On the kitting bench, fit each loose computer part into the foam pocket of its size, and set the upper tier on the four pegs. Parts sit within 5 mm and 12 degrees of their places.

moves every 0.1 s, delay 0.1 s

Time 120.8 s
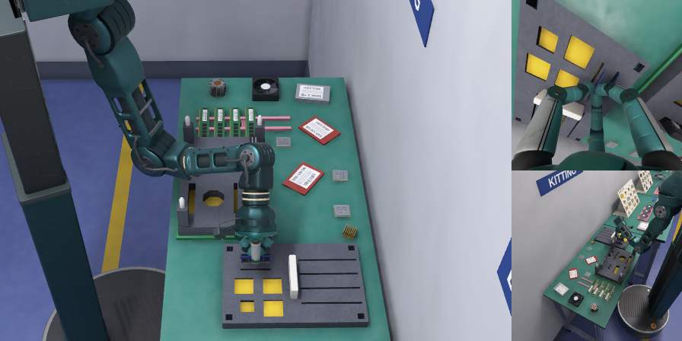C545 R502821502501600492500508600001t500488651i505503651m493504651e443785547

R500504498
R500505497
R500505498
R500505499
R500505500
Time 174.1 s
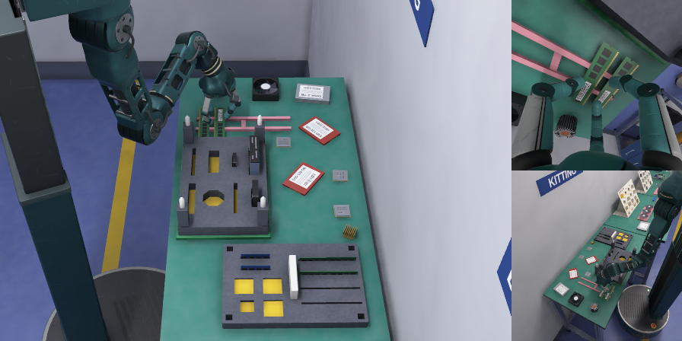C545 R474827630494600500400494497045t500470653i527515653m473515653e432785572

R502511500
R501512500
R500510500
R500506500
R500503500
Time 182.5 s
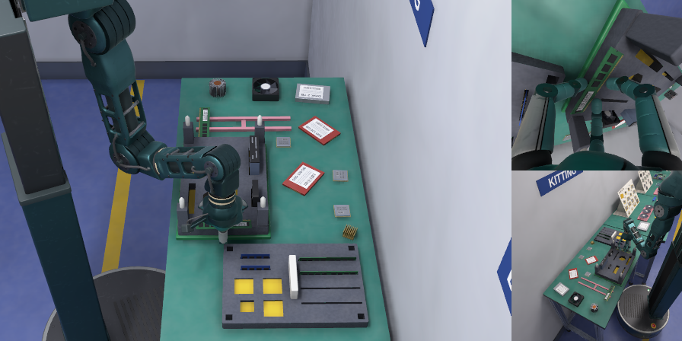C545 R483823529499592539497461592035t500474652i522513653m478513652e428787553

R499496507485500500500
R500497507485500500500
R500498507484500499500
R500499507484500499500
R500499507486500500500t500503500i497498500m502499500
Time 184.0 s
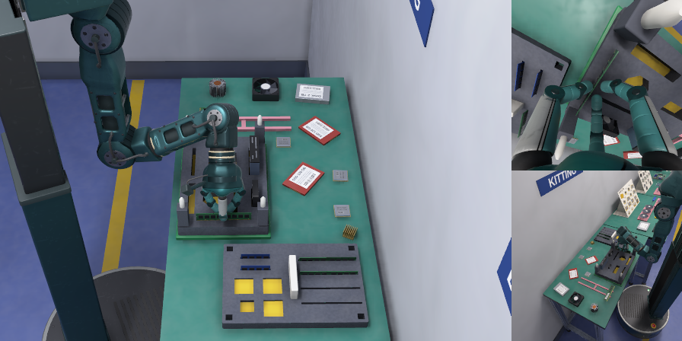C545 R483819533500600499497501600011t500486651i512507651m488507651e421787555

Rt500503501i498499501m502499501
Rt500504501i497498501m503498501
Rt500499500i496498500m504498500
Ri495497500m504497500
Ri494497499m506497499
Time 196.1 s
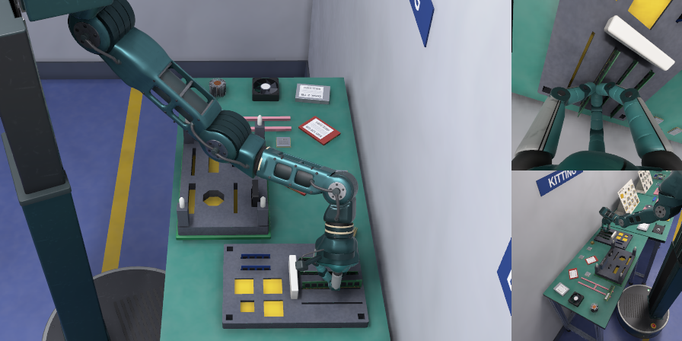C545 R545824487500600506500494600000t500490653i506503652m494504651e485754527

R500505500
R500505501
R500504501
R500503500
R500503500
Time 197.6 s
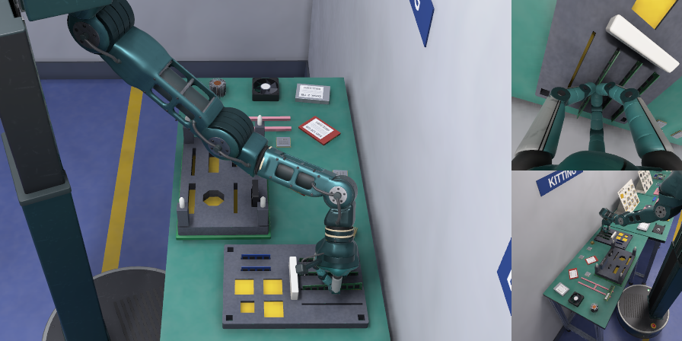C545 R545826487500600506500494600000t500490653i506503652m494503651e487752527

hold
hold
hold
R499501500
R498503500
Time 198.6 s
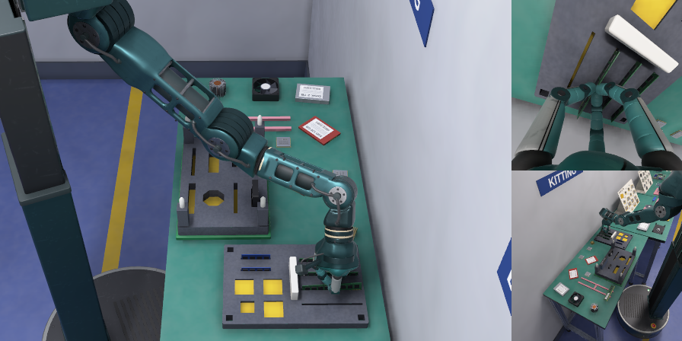C545 R545827487500600506500494600000t500490653i506503652m494503651e487752527

R498505503
R498505501
R499506500
R499508500
hold
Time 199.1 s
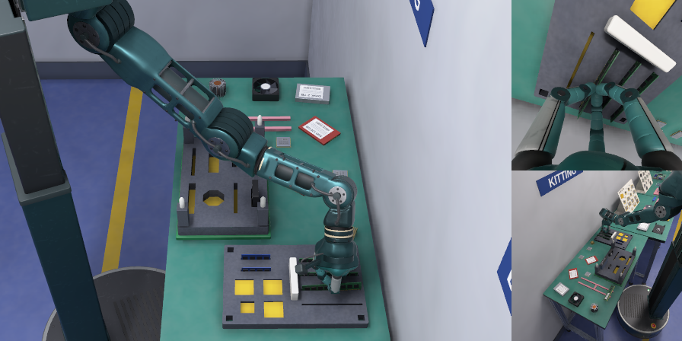C545 R545827487500600506500494600000t500490653i506503651m494503651e487751527

R500501500500500500500
hold
hold
R499501501
hold
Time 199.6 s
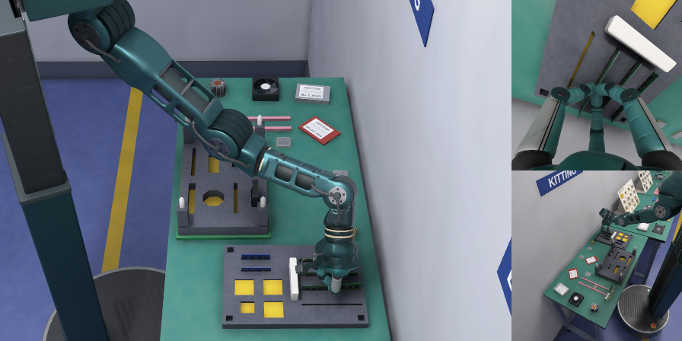C545 R545827487500600506500494600000t500490653i506503651m494504651e486752527

hold
R499502500501500501500
R499503500
R499504500
R498505501
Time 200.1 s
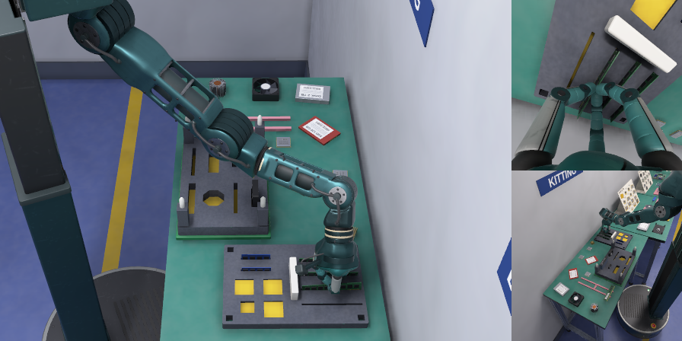C545 R545827487499600507499493600000t500490653i506503651m494504651e487752527

R498505502
R499505504
hold
R499505502
R499506501
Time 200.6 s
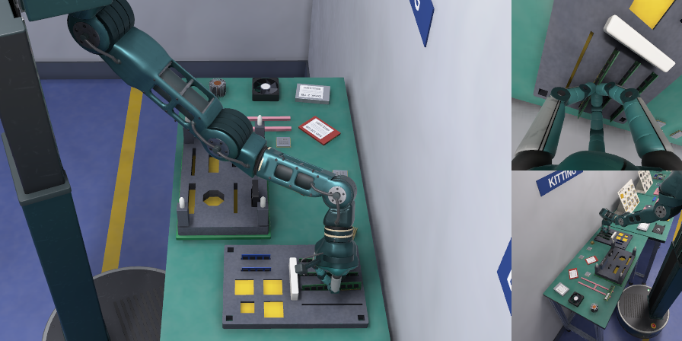C545 R545827487500600506500494600000t500490653i506503651m494504651e487752527

R499507501
R499508501
hold
R501501500500500500500
hold
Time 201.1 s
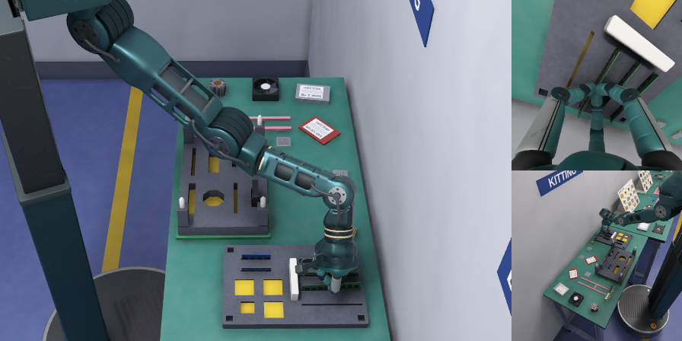C545 R545827487500600506499494600000t500490652i506503651m494504651e487751527

hold
hold
hold
R501502500
hold
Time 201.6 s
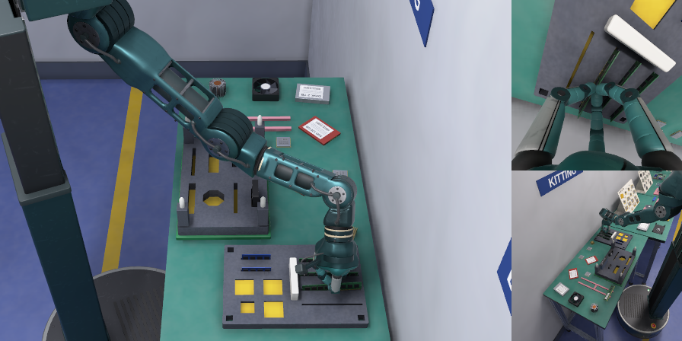C545 R545827487500600506499494600000t500490653i506503651m494504651e487752527

R501500500
R500496501
R500487503
R500482505
R499487504501500501500
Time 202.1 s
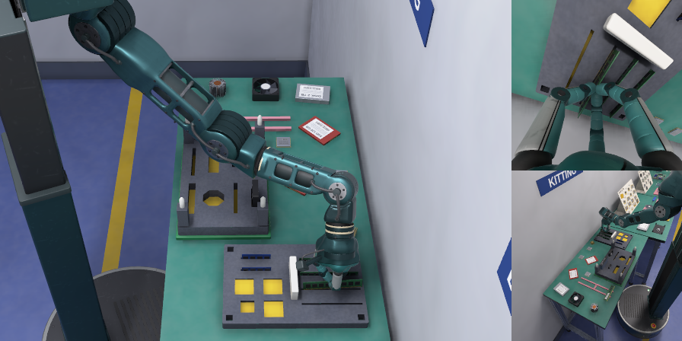C545 R545822488500600506500494600000t500490653i506503651m494504651e485755528

hold
hold
hold
hold
hold
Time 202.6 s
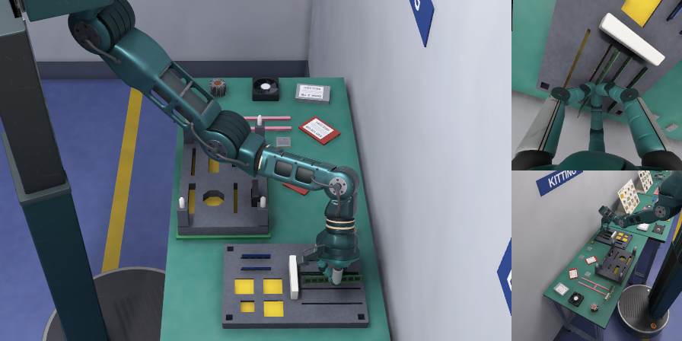C545 R545821488499600507500493600000t500490653i506503651m494504651e485754528

R499501500499501499500
R499502499
R499503498499501499500
R500504497
R500505498
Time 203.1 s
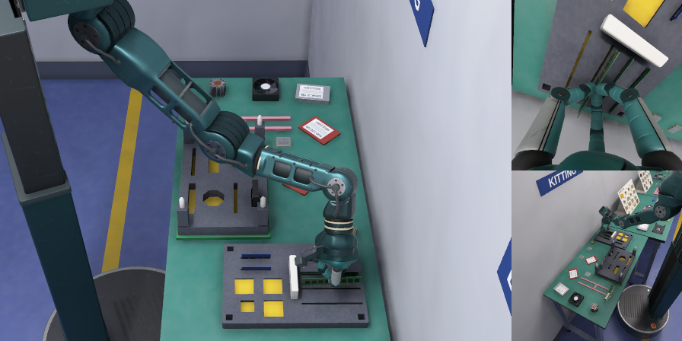C545 R545822488500600506501494600000t500490653i506503651m494504651e485755528

R500505499
R500505500
R500505500
R499505500
R499506501
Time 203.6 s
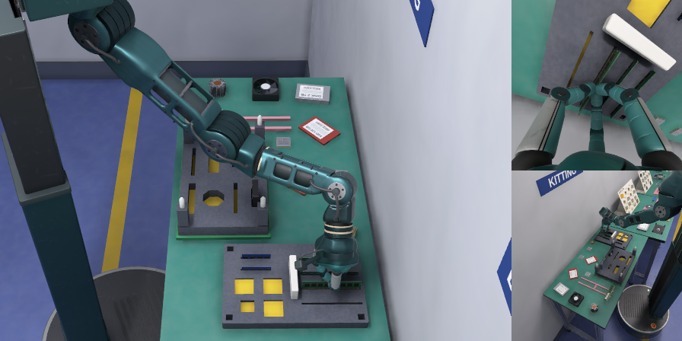C545 R545825487500600506501494600000t500490653i506503651m494504651e485754528

R500505501
R500504501
R500503500
R500502500
R500502499
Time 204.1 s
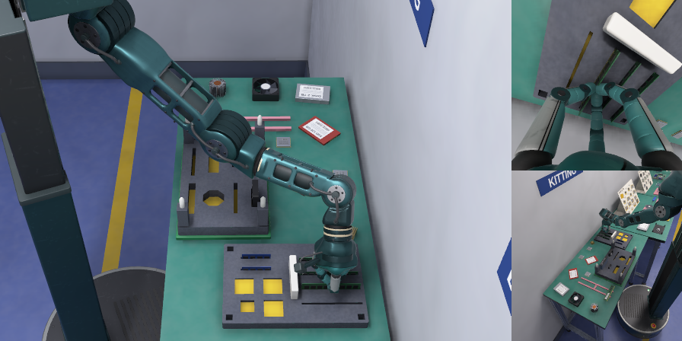C545 R545827487501600506501494600000t500490653i506503651m494504651e486754528

hold
R500502499
R500502499
R500501499
R499502501
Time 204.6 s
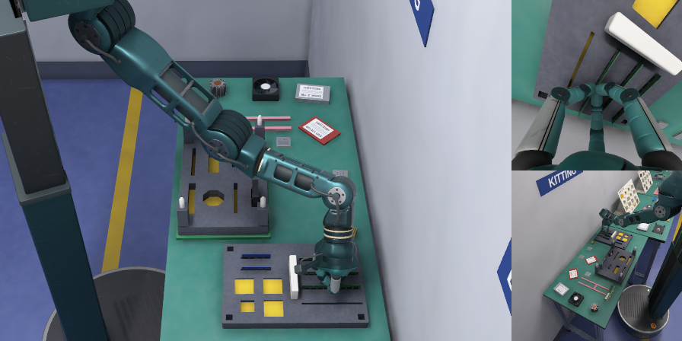C545 R545828487500600506501494600000t500490653i506503651m494504651e486753527

R499502501
R500502501
R501502501
hold
hold
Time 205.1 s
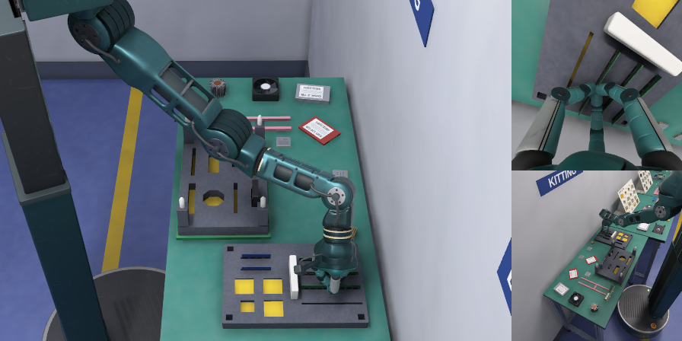C545 R545828487501600505501495600000t500490653i506503651m494504651e486753527

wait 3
Rt500509495i490494494m510494494
Rt500504498i496497498m504497498
Rt500499500i501500500m499500500
Rt500499500
Rt500498500i501501500m498501500
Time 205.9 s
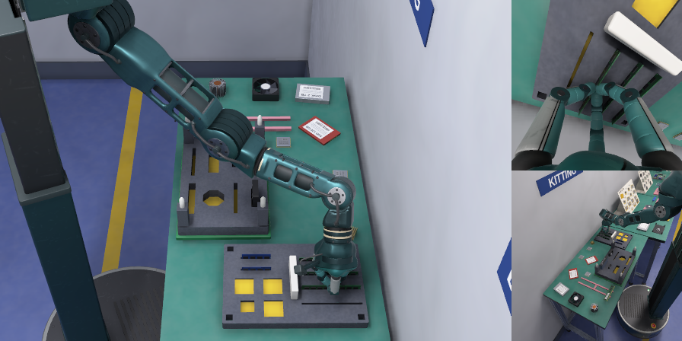C545 R545828487501600505501495600002t500488653i507504652m493504652e486753527

Rt500498500i502501500m498501500
Rt500496500i503502500m497502500
Rt500491500i509505500m492505500
Rt500490500
Rt500491501m494503501
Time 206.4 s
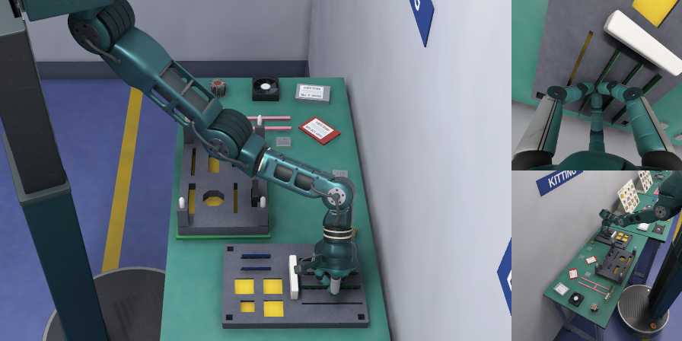C545 R545828488501600506501494600013t500484652i512507652m488507651e486753527

Rt500493501i503502501
R499499499
R499496500t500494501i503502501m497502501
R501486507500497500500t500489500i507504500m492504500
R502473517500492500500t500489500i512507500m488507500
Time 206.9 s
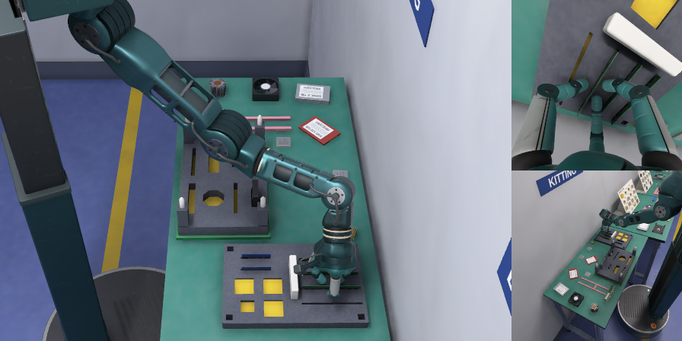C545 R545827488500600506501494600028t500474653i518510653m483510653e485755529

R501472529500487500500t500488500i515508500m485509500
R500484542500483499500t500487500i516509500m484509500
R499495551500482499500t500485500i516509500m484509500
R499500554500481500500t500483500i516510500m484509500
R499500553500481500500t500484500i516509500m485509500
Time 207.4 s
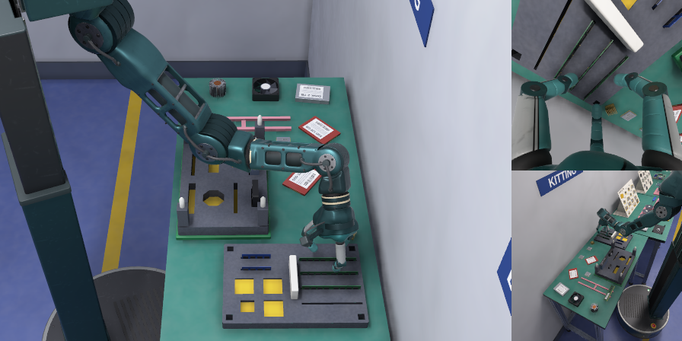C545 R545818505501600505477495597069t500456653i536521653m464521653e478766538

R498500553500481499500
R497500554500481499500
R496501554500481500500
R495500554500482500500
R494500554500482499500
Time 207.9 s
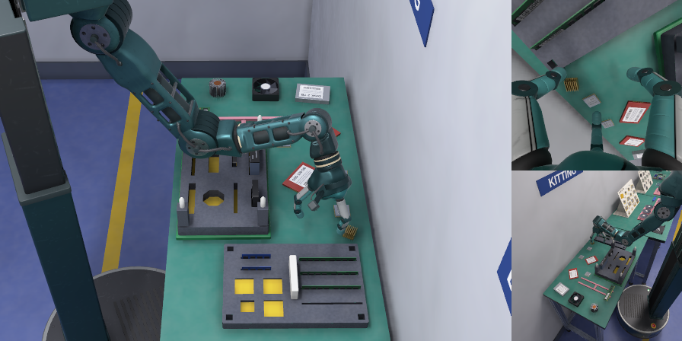C545 R543818537500600504441497581103t500440653i552530653m449529653e468775554

R494500554500481499500
R493500554500481500500
R491500554501482500500
R491500553501482500500
R490500553500482499500
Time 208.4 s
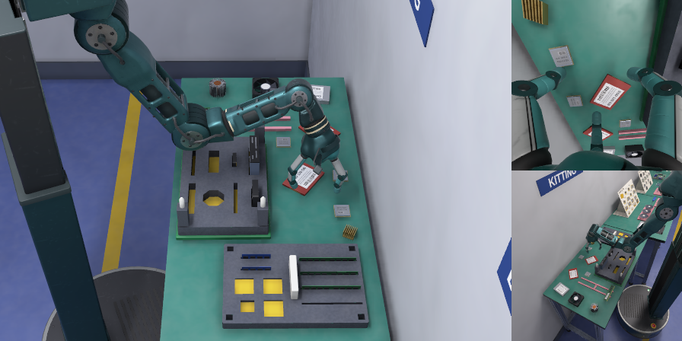C545 R539818566500600503417498556103t500440653i552530653m449530653e462778563

R489500553500482499500
R488500553500482500500
R487499552500483500500
R486499552500483500500
R486500552501483500500
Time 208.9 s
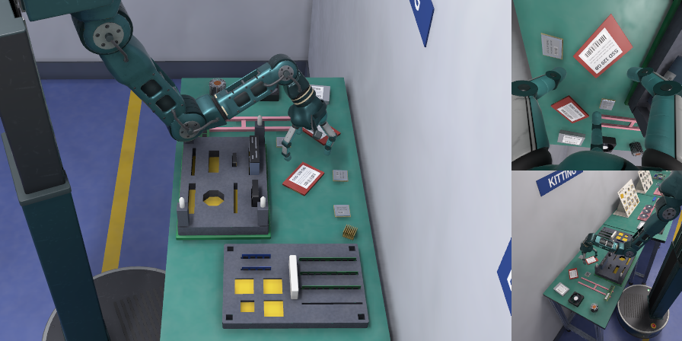C545 R532818595500600501403499525103t500440653i552530653m449530653e458778572

R485500552501483500500
R484500552500483500500
R483500552500483500500
R483499552500483500500
R482499551500483500500
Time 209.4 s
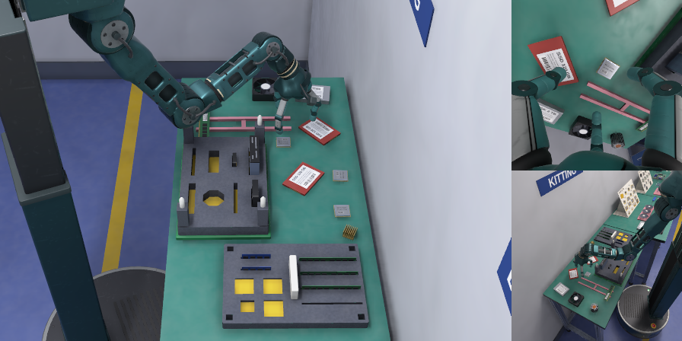C545 R524818624499600501400500493103t500440653i552530653m449530653e457775583

R482499551501483500500
R482500550501484500500
R482500550500484500500
R482503548500484500500
R485508540501486500500
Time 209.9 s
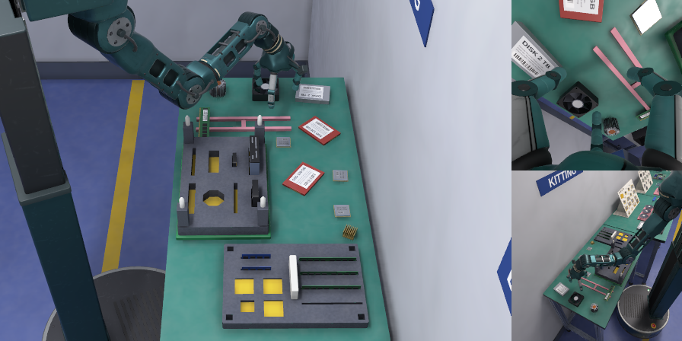C545 R514818651499600500407499462103t500440653i552530653m449530653e456769596

R488513529501490500500
R493517515501494500500
R498515505501497500500
R499508500
R500502500
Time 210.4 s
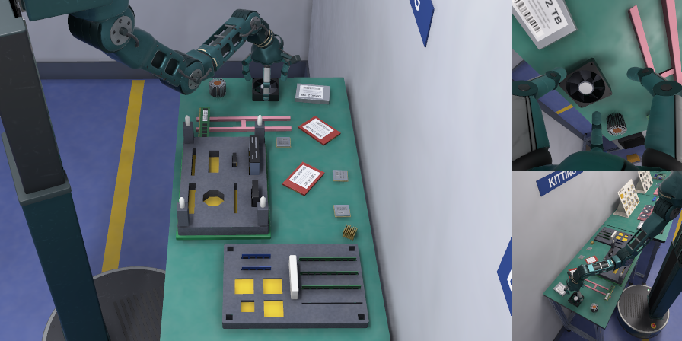C545 R509825662499600500414499450103t500440653i552530653m449530653e456767599

hold
hold
R500506499500500499500
R501513497500500498500
R500517497
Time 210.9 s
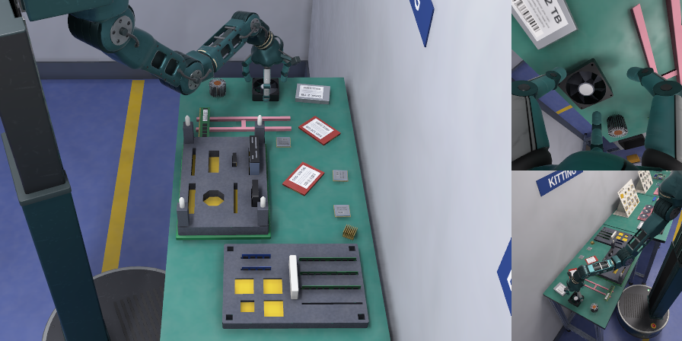C545 R509827662500600500414500450103t500440653i552530653m449530653e455768599

R500516499
R500511501
R501506501
hold
hold
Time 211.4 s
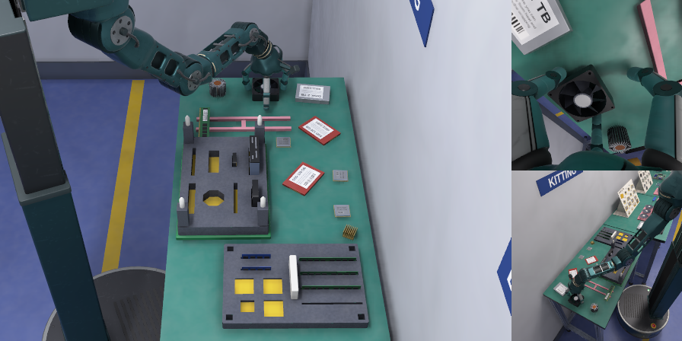C545 R509833661501600500414501450103t500440653i552530653m449530653e455768599

R500500500t500504500i498499500m502499500
Rt500510500i493496500m507496500
Rt500513500i490494500m510494500
Rt500509500i491495500
Rt500497500i499499500m503498500
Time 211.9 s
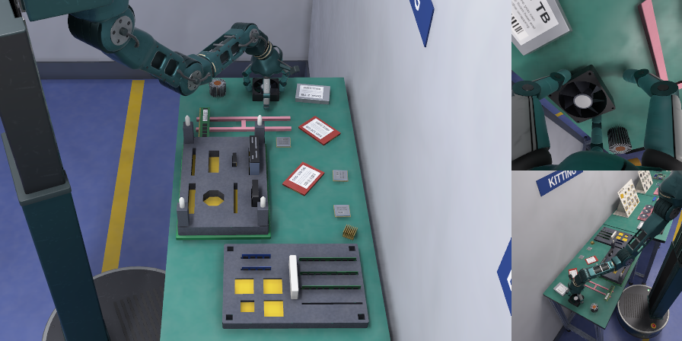C545 R510833661501600500414501450088t500448653i543525653m453527653e455768599

Rt500501499i496498499m508495499
Rt500507499i491495498m514492498
Rt500510499i490494498
R500499500t500516498i488493498m516491498
R500497500t500516498m516490498
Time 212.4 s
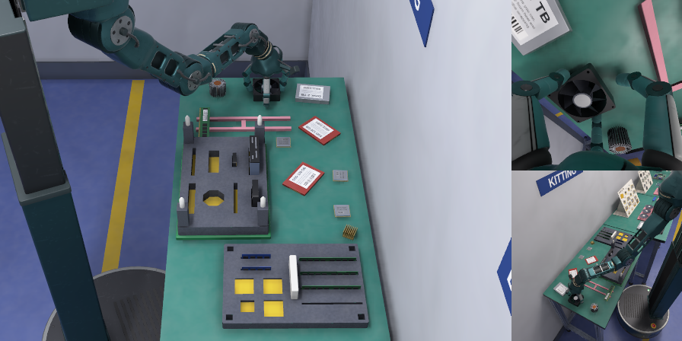C545 R510833661501600500414501450080t500446652i533519651m455526652e455768599

R500493500
R500488499t500514499m517489498
R500484499
R500481500
R499479500
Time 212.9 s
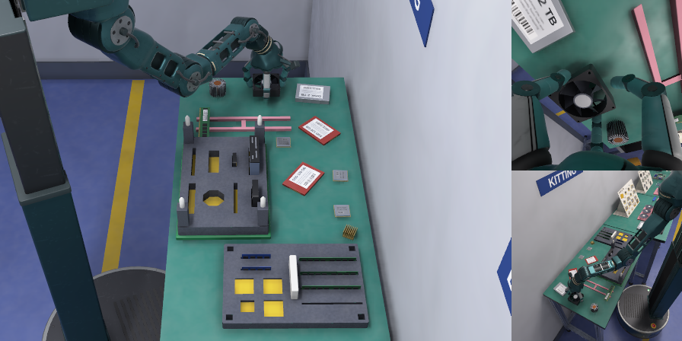C545 R510826661501600501414501450075t500447652i528516650m455526653e455768598

R499473500m517489497
R500466500
R500459500i501500500m516489497
R500456500m516489497
R500455500m516489497
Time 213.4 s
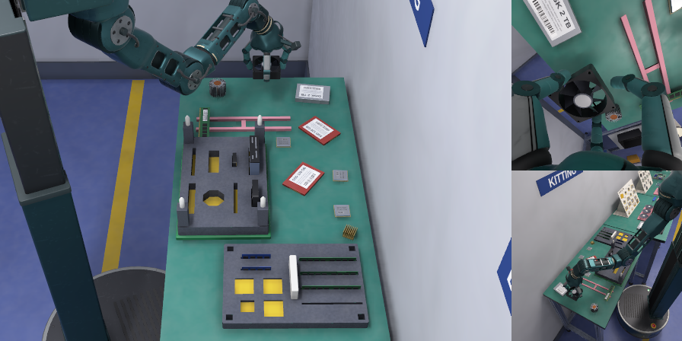C545 R509807661501600501414502450076t500447652i529517650m455526653e456767600

R499458500m516489497
R500465500m517488497
R500475500i499500500m517488497
R500486500m517488497
Rm517488497
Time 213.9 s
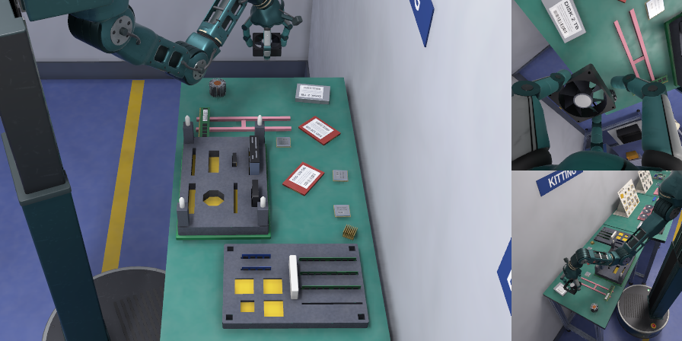C545 R509791661501600501414501450076t500447652i529517650m455526653e458763603

Rm516488497
Rm516488497
Rm516488497 B499500499
Ri501500500m516488497 B494500493
Rm516488497 B483500480
R499498498m515488497 B471501465
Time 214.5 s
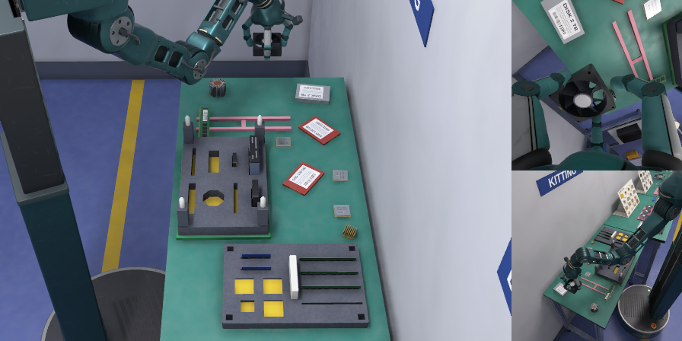C545 R510792658501600500412501452076t500447652i529517650m455526653e457762601

Rm516488497 B460502452
R497496496m516488497 B451503442
R498498498500501500500i499500500m516487497 B444503435
Rm516487497 B440504430
R500500501m516487497 B437504426
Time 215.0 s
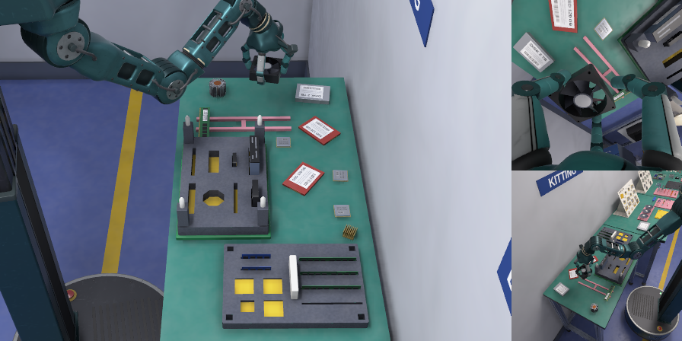C545 R506791623500600500404500474075t500447652i529516650m455526653e443762580

Rm516487497 B438504427
Rm516487497 B441504431
Rm515487497 B447503438
Ri501500500m515487497 B454503448
R502501502m515487497 B464502458
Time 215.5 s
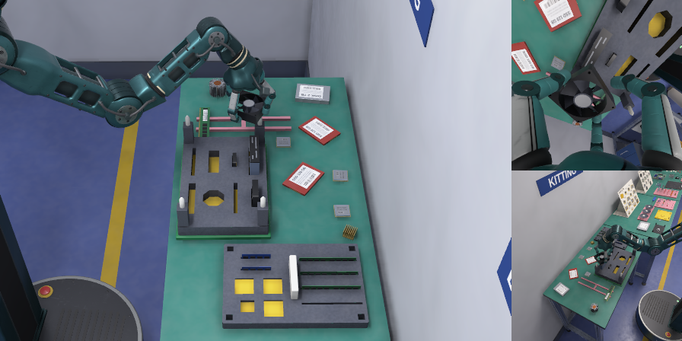C545 R491791587501600500400501498075t500447652i528516650m455526653e421762561

R502502502m515487497 B475501472
R502502502m515487497 B487501487
R502501502500499500500m515487497
R503501501i499500500m516487497
Rm516486497
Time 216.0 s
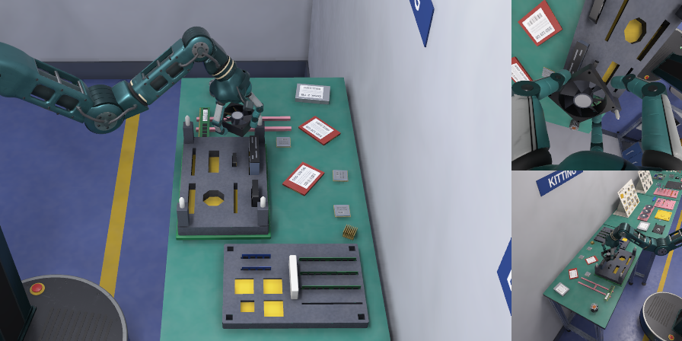C545 R487791581501600500400501502076t500447652i529517650m455526653e414762558

Rm516486497
Rm515486497
Rm515486497
Rm515486497
Ri501500500m515486497
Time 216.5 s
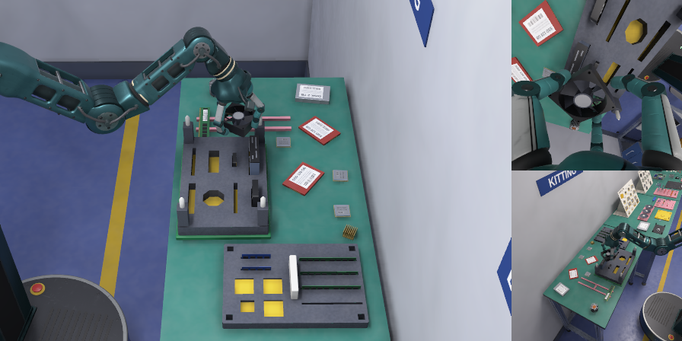C545 R487791580501600500400501503075t500447652i528516650m455526653e415762558

Rm514486497
Rm514486497 B500500500
R491500497500505500500m514486497
R479500492500512500500m515486497
R472502489500516500500i499500500m515486497
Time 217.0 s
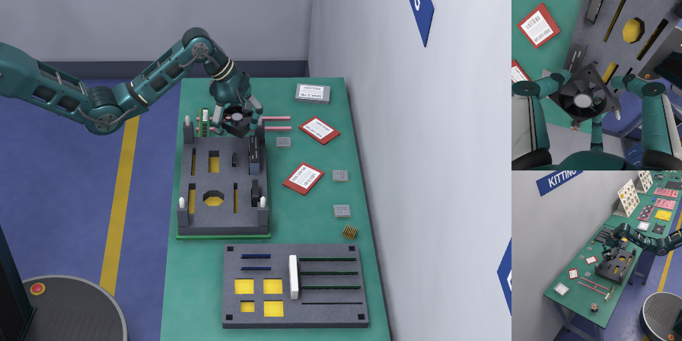C545 R484791579501600500401501511076t500447652i529517650m455526653e412765558

R470503488500518500500m515485497
R470505488500518501500m515485497
R471508489500518501500m515485497
R472511489499518501500m515485497
R473513489499517501500m514485497
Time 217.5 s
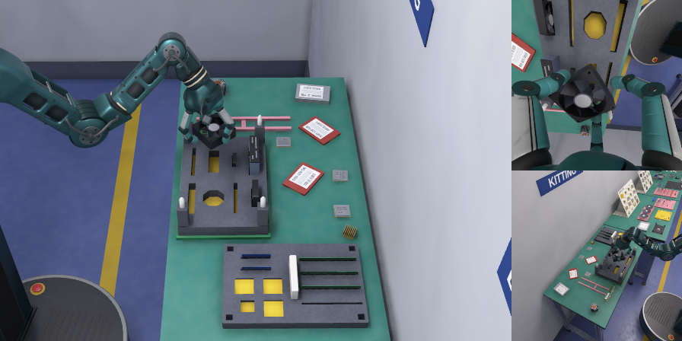C545 R468795572501600500410501543075t500447652i528516650m455526653e402773556

R474516490499517501500i501500500m514485497
R477520490499518501500m514485497
R480524492499518501500m514485497
R483526494500518500500m514485497
R487528495500518500500t501513499m514485497
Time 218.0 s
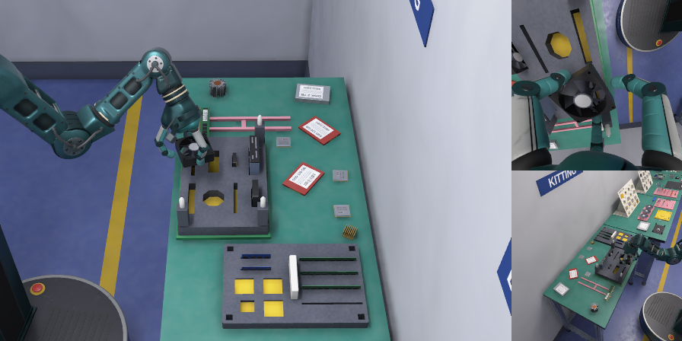C545 R456806568500600499429501571076t500447652i529517650m455526653e392779553

R492530496499517501500t501514499m514485497
R495530498499515501500t501514499i499500500m514485497
R497527499500511500500m514485497
R498520499500507500500t501514498m514485497
R499512499t501513498m515487497
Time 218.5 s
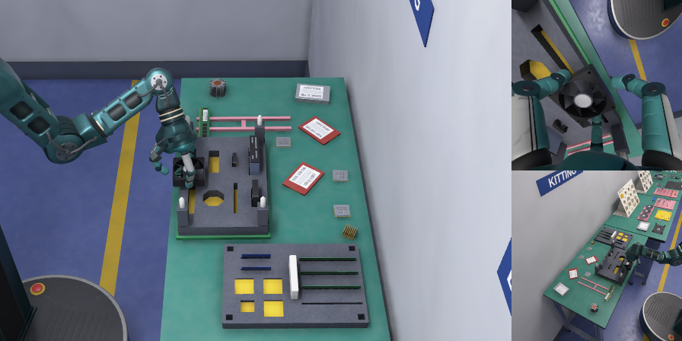C545 R453821566499600498448501586075t500447653i528516650m455526653e389780552

R500505500t500506499m506493499
Rt500499500m500500501
Ri501501500m499501500
Rt500499500i502501500m499501500
Rt500498500i503502500m499501500
Rt500497500i504502500m498501500
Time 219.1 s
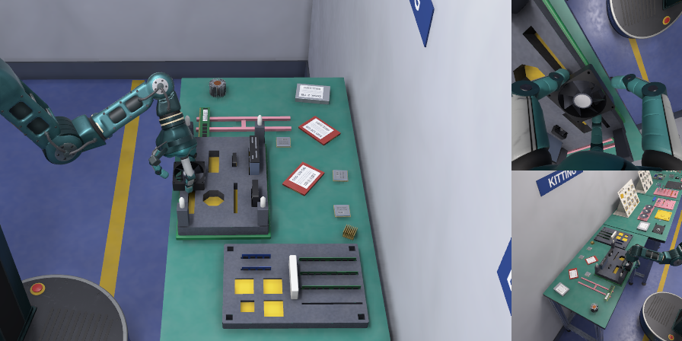C545 R453822566499600498449501586079t500445652i529517650m453527653e388780552

Rt500492500i513507502m493504500
R500500500t500494500i518510502
Rt500498500i516509502m497502500
Rt500503500m501499500
Ri505503500m503498500
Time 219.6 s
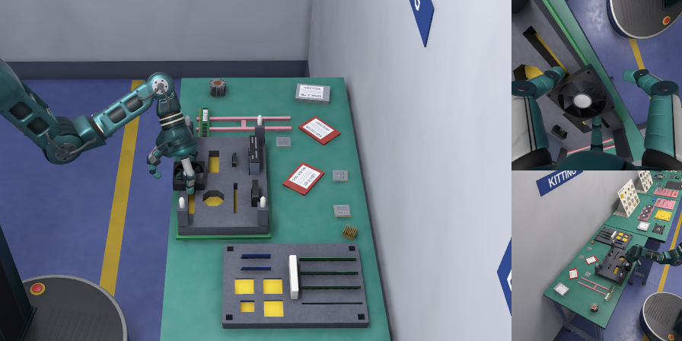C545 R453822567499600498449501586102t500439652i548528653m447530653e389780552

hold
Rt500501500
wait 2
R500496500500500497500
R499489500500500492500i499500500
R498487500501500487500t500506500i495497500m505497500
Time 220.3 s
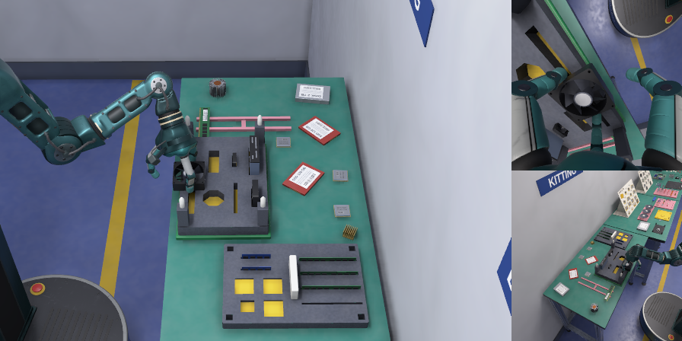C545 R453820567505600498449504586100t500441652i550529652m450529653e386781551

R498489500501500484500t500511500i490494500m510494500
R498490500501499483500t500511500m510494500
R498491500500499482500t500501500i497498500m503498500
R498492499500500482500t500505499i492495499m507496499
R499493499501500482500t500501500i499499500m501499500
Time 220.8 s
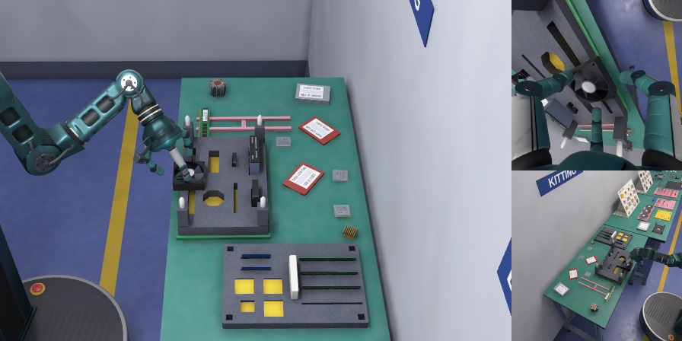C545 R453814566536593500452519585080t500451652i541524652m459524653e373785545

R499498499501500483500t500505500i495497500m506497499
R499504499501500483500t500501500i501501500m499501500
R499509499500500482500i501501500
R498511500500499482500
R498512500501499484500
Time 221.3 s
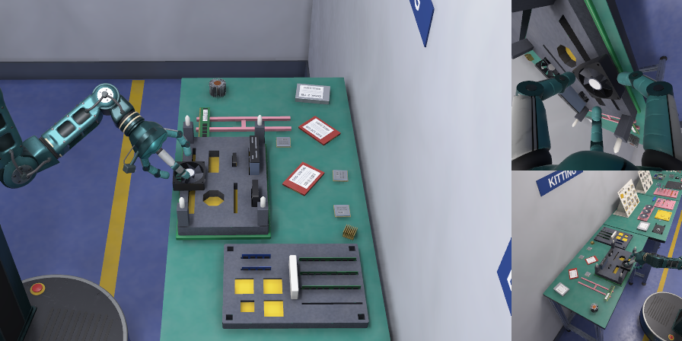C545 R453816566564577501460533585074t500454652i539523652m461523652e361787537

R499514500501499488500
R502513500500500492500
R505509500
R508505500
R512502500
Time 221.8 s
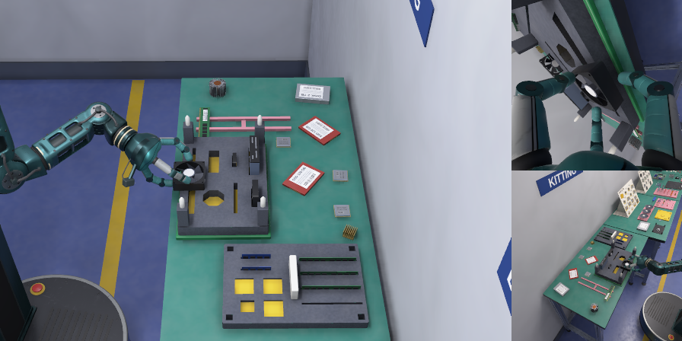C545 R455821566574568502464537585075t500454652i539523652m460523652e359787535

R511497500500500503500
R506493500500500507500
R505487500500500510500
R507484500500500512500
R509485501500500513500
